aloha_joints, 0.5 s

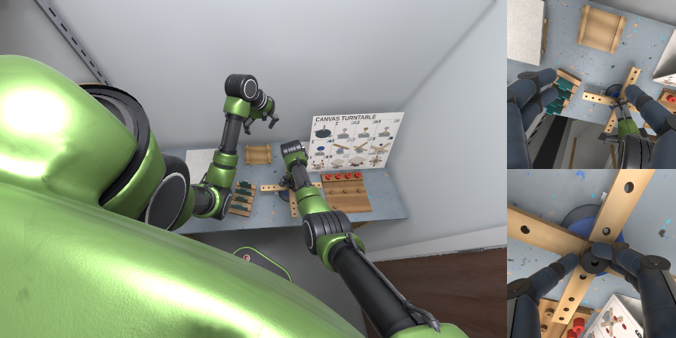R joints -39 34 42 -16 -109 -26, 492 85 93, 3 5 -100, 43 90 6, 23, tips 0 -22 144, 12 9 143, -12 27 148. L joints 14 12 117 30 -101 132, 537 292 334, 5 9 -100, 71 -71 -2, 74, tips 0 46 145, 12 -45 147, -12 -45 147. Torso joints 842. Base. Camera 88 37 978, 39 24 -89, 53 -85 0
[0.249, 0.208, 2.038, 0.532, -1.758, 2.301, 0.58, 0.000, 0.046, 0.145, 0.012, -0.045, 0.147, -0.012, -0.045, 0.147, -0.686, 0.588, 0.731, -0.273, -1.894, -0.454, 0.18, 0.000, -0.022, 0.144, 0.012, 0.009, 0.143, -0.012, 0.027, 0.148, 0.842, 0.000, 0.000, 0.000]

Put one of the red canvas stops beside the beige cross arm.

[0.251, 0.206, 2.040, 0.534, -1.759, 2.301, 0.59, 0.000, 0.046, 0.146, 0.012, -0.045, 0.147, -0.012, -0.045, 0.147, -0.551, 0.372, 1.184, -0.409, -1.903, -0.894, 0.31, 0.000, -0.029, 0.145, 0.012, 0.028, 0.146, -0.012, 0.028, 0.147, 0.843, 0.000, 0.000, 0.000]
